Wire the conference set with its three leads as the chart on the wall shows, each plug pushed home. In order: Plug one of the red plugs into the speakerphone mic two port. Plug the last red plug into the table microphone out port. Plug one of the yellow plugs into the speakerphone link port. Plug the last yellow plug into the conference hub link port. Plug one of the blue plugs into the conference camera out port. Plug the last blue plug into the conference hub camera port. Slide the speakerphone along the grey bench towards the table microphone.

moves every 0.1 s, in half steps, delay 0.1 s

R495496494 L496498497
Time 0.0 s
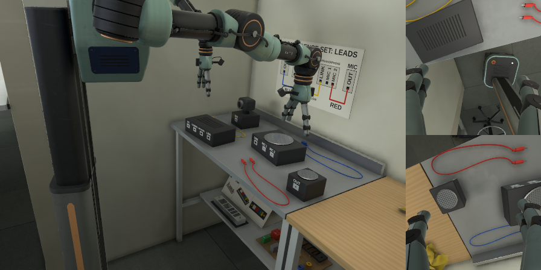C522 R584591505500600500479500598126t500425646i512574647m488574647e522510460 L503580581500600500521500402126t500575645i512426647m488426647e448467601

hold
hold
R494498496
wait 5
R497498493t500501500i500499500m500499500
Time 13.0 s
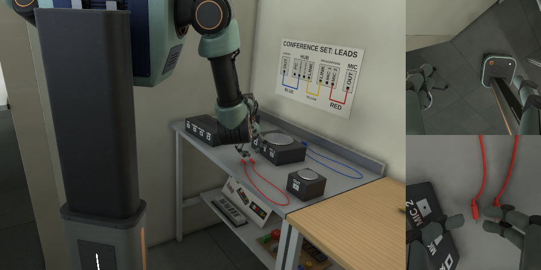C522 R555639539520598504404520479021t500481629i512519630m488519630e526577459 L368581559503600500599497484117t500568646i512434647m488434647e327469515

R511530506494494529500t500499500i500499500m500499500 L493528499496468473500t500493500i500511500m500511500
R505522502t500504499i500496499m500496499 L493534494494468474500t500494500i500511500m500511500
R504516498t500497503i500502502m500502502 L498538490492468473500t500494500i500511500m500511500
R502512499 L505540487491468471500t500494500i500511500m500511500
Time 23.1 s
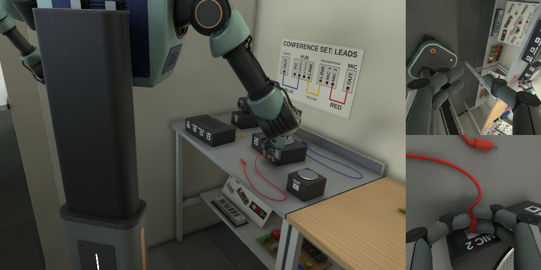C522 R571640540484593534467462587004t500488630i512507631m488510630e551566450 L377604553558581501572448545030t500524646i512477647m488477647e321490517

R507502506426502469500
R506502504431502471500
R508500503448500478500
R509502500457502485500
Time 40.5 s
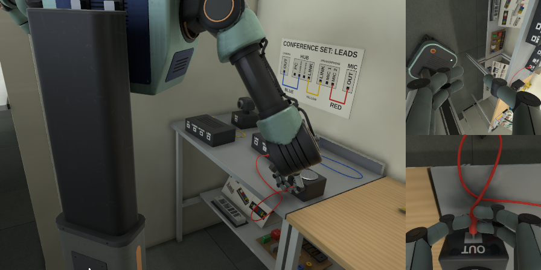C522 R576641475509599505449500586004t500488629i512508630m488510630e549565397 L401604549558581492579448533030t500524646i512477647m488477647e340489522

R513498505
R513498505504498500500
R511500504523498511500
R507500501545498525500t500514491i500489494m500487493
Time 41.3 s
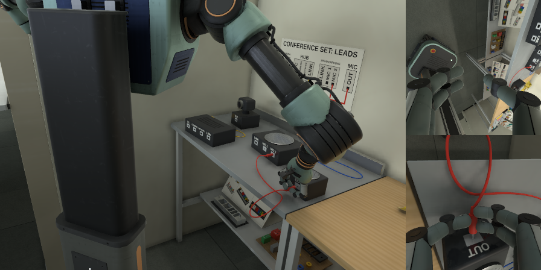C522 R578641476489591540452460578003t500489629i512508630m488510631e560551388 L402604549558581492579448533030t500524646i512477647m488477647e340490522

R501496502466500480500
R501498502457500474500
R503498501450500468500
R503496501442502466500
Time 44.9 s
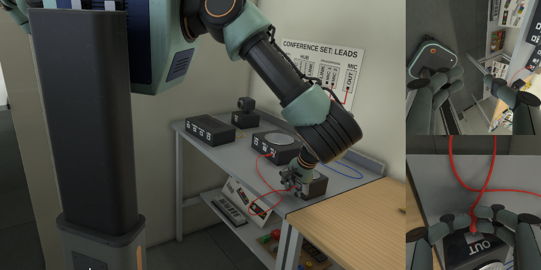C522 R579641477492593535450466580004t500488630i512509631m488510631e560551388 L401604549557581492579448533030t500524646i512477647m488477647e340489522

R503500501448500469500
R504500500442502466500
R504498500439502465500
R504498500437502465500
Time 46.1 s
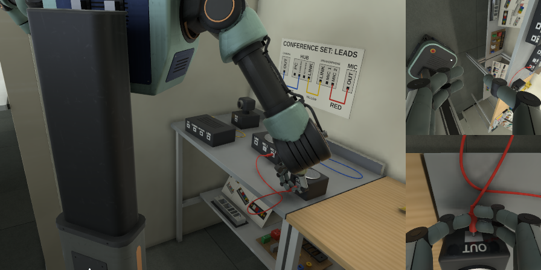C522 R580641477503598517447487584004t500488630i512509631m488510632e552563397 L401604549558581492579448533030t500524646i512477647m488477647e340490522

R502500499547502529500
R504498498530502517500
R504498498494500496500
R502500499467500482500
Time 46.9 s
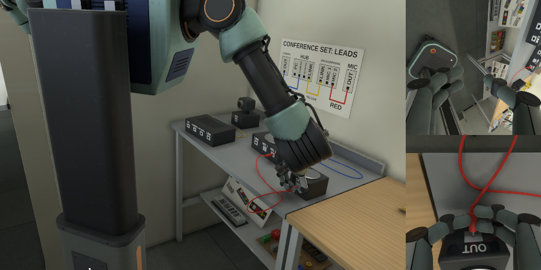C522 R580641477507599509448496585004t500488631i512509631m488510631e553562397 L401605549558581492579448533030t500524646i512477647m488477647e340489522

hold
hold
R506498499
R506498499503500501500
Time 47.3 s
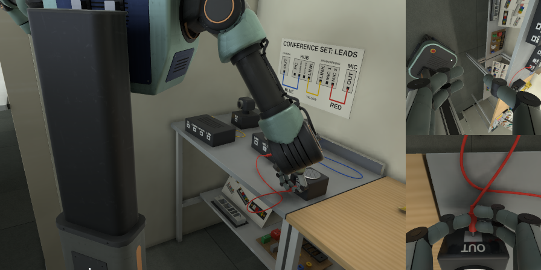C522 R580641477509599506448499585004t500488631i512509631m488510632e550565400 L401604549558581492579448533030t500524646i512477647m488477647e340490522

R506500499521500512500
R504500500542500524500
R505498497550500527500
R505498497550500527500
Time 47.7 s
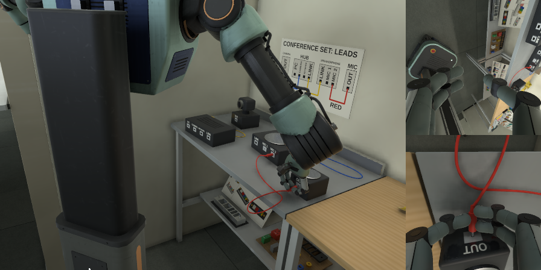C522 R580641477498597526449477583004t500488631i512509631m488510631e556558394 L401605549558581492579448533030t500524646i512477647m488477647e340490522

R506498499529500515500
R504498500494500496500
R501500502467500482500
R501500502455500475500
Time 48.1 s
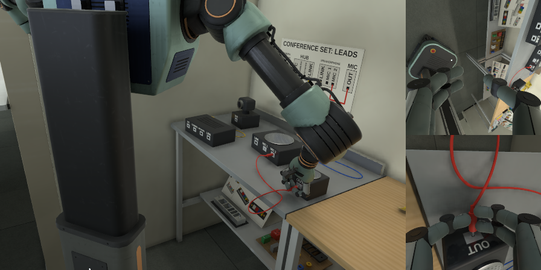C522 R580641477493593535450466580004t500488631i512509631m488510631e560552389 L402604549558581492579448533030t500524646i512477647m488477647e340489522

R503500501448500469500
R505500502442502466500
R505498502439502465500
R505498502438502467500
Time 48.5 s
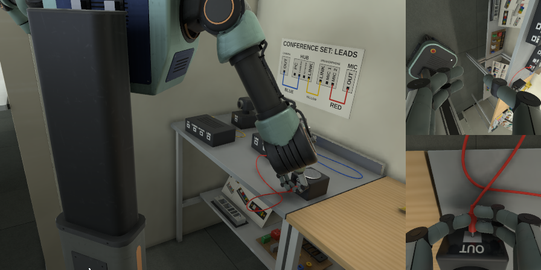C522 R581642477515599497448510585004t500488631i512509631m488510631e548567402 L401604549557581492579448533030t500524646i512477647m488477647e340489522

R503498501443500469500
R503496501482500491500m500488493
R504498498527500516500
R506498495553500528500
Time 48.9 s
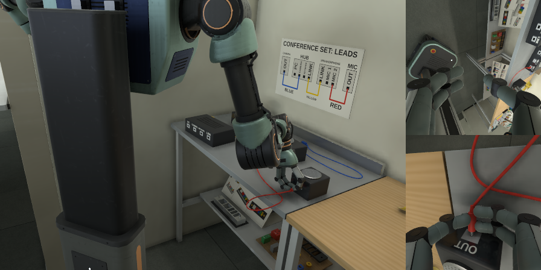C522 R581641477526593475451535580004t500488631i512508631m488509631e535577420 L401605550558581492579448533030t500524646i512477647m488477647e340490522

R506498493562498533500
R505498496563498535500
R502498499556500534500
R502498499549502530500
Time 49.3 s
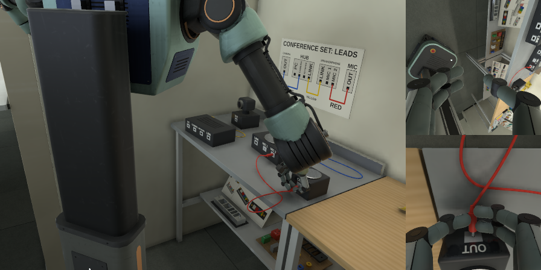C522 R581641477503598517447487584004t500488631i512508631m488510631e553563398 L402604549558581492579448533030t500524646i512477647m488477647e340490521

R500498500548502526500
R502498499530502517500
R502498499496500497500
R502498499466500480500
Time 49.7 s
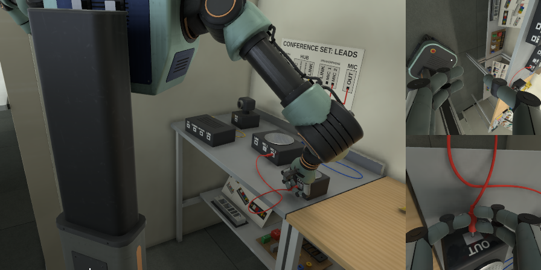C522 R581641478489591541452459578004t500488631i512508631m488510631e561551389 L402604549557581492579448533030t500524646i512477647m488477647e340489522

R503500501455500475500
R504500500446500470500
R504500500440500466500
R507498501439502465500
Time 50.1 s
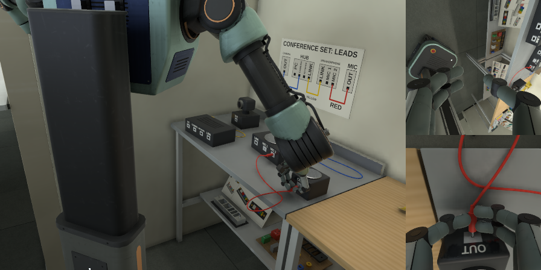C522 R581641477508599508447497585004t500488631i512508631m488509631e553562397 L401604549557581492579448533030t500524646i512477647m488477647e340489522

R504498500439502465500
R504498500443502467500t500516488m500488494
R502496499481502489500
R504496498529500515500
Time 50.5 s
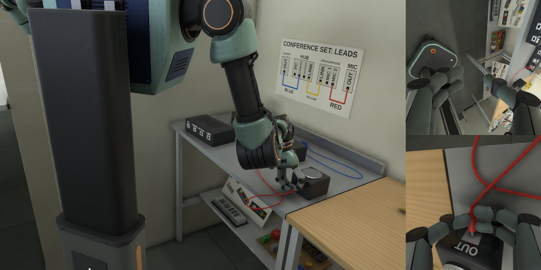C522 R582642477529591470452541578004t500488631i512508631m488509631e536577420 L401605549558581492579448533030t500524646i512477647m488477647e340489522

R506496495553500528500
R506496495560500534500
R505498497563500535500
R502498499557500531500
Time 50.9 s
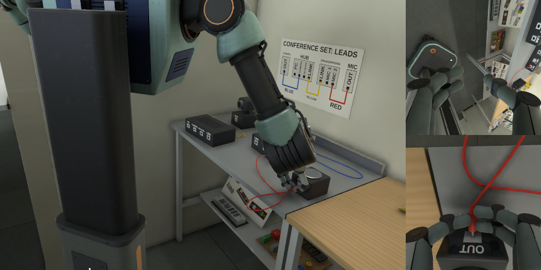C522 R581641477509599507448499585004t500488631i512508631m488509632e548568403 L401604549558581492579448533030t500524646i512477647m488477647e340490522

R502496499549500530500
R502498499547500529500
R504498498530502517500
R504498498496502495500
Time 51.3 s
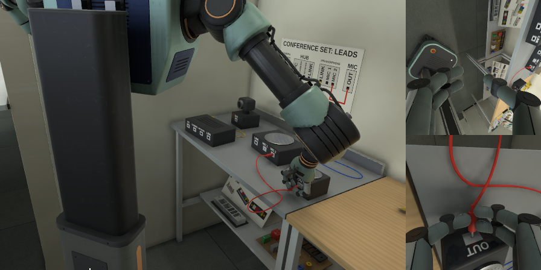C522 R581641478489591540452460578004t500488631i512509631m488509632e560552390 L402604549558581492579448533030t500524646i512477647m488477647e340489522

R503498501466500480500
R503500501455500475500
R503500501449500471500
R505498502440500466500
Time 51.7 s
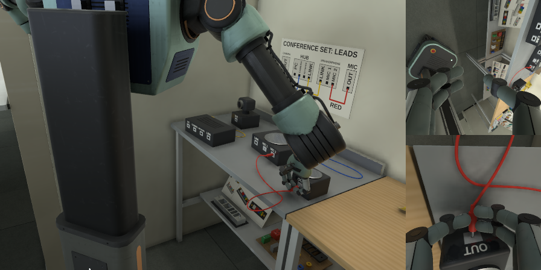C522 R581642478502598519448485584004t500488631i512509631m488509632e557558394 L402604549557581492579448533030t500524646i512477647m488477647e340489522

R505498502436502464500
R504498500436502464500
R503496501445502468500
R503496501485502492500
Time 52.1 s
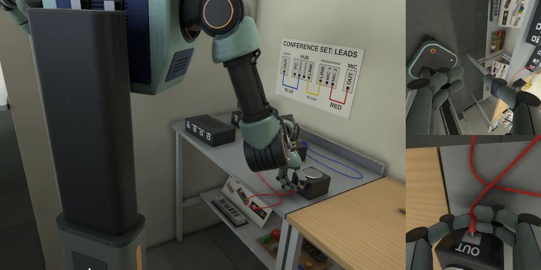C522 R582642477526593475451535580004t500488631i512509631m488509632e540575416 L401605549558581492579448533030t500524646i512477647m488477647e340489522

R505496497532500516500
R508496494556500529500
R506496495560500534500
R505496497560500534500
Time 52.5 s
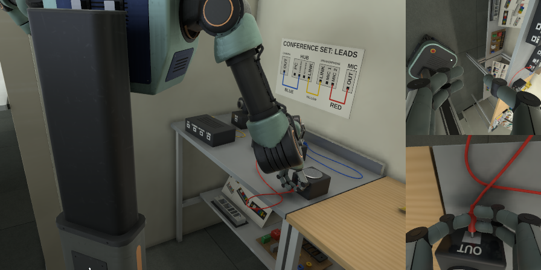C522 R582642478514599497448510585004t500488631i512508631m488509632e544571409 L401605549558581492579448533030t500524646i512477647m488477647e340490522

R502496499557500531500
R502496499551500529500
R502498499546500527500
R504498498527502514500
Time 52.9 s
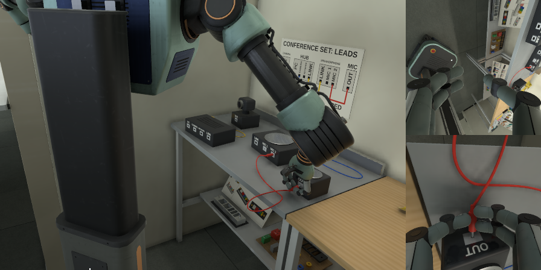C522 R581641479492593535450466580004t500488631i512508631m488509632e559555392 L402604549558581492579448533030t500524646i512477647m488477647e340489522

R504498498493502494500
R503498501466500480500
R503498501451500472500
R505498502446500470500
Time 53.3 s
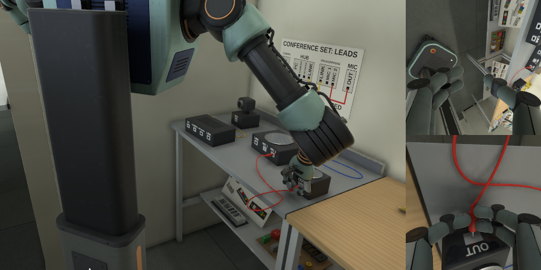C522 R582641478497596527449476583004t500488631i512508631m488510632e559555392 L402604549557581492579448533030t500524646i512477647m488477647e340489522

R505496502461502478500
hold
hold
Rt500516487i500488493m500488492
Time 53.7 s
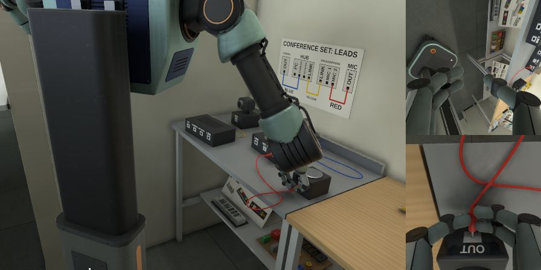C522 R582641478509599506448500586004t500488631i512508631m488509632e551566402 L401605549558581492579448533030t500524646i512477647m488477647e340489522

R503498496
R496498497
R488500499498500501500
R481498493494498510500t500514489i500490495m500490494
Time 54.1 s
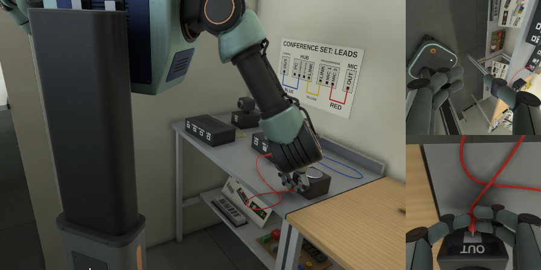C522 R582641478509599505448500585004t500488631i512508631m488509632e551566402 L402604549558581492579448533030t500524646i512477647m488477647e340490522

R480492490491496518500t500512490i500492496m500491495
R487494491493496514500
hold
hold
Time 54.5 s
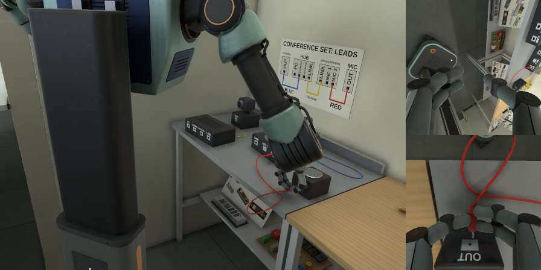C522 R578641477500600501446499584004t500488631i512508631m488510632e551566403 L402605549558581492579448533030t500524646i512477647m488477647e340490522

R501498497
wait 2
R504494498493502512500
R508490498486504522500
R512492501489504519500t500513490m500490494
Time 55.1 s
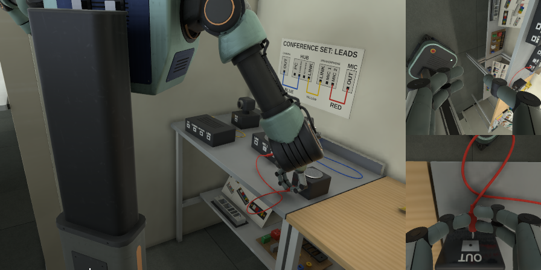C522 R578640477497600498447499585004t500488631i512508631m488510632e552566405 L401605549558581492579448533030t500524646i512477647m488477647e340490522

R512494503493502512500
R510496502
R507498501
R505498502
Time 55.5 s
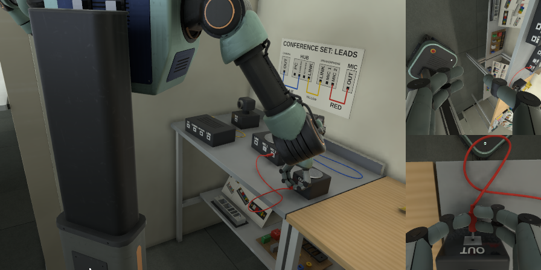C522 R581639477486599492448499585004t500488631i512508631m488510632e555566411 L402605549557581492579448533030t500524646i512477647m488477647e340490522

R505498502
R505498502
R505498502
hold
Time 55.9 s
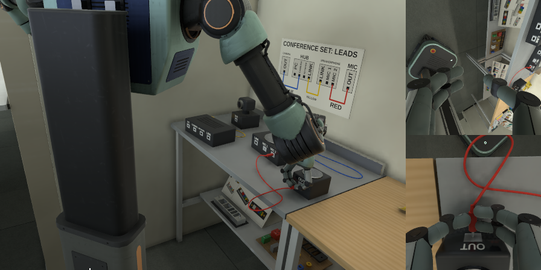C522 R582639478486599492448500585004t500488631i512508631m488510632e556566412 L402605549558581492579448533030t500524646i512477647m488477647e340490522

R503498501t500513489i500492496
Rt500515488i500491496m500489493
Rt500516487i500490495m500488492
R502498499505500502500t500517486i500489494m500487491
R504500498527500514500
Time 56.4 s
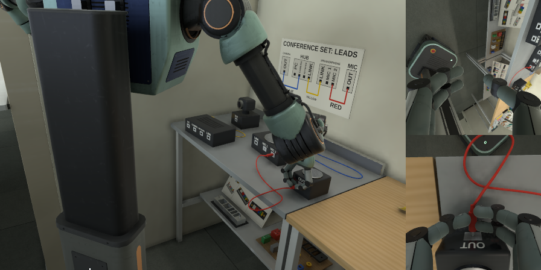C522 R582639478486599492448500585004t500488631i512508631m488510632e556566413 L402604549558581492579448533030t500524646i512477647m488477647e340490522

R505500496543500526500
R505498496515500508500
R503498501473500484500
R500498509448500469500t500515488i500493497m500483490
